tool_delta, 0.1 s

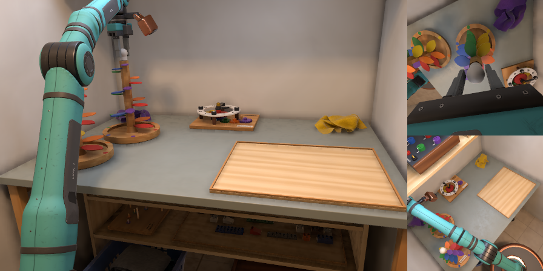R -341 96 1424, -1 100 0, 39 0 92, 45. Base. Camera 456, -1 31 95, 100 4 0

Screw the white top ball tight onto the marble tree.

R500500498500500437500 B500500500
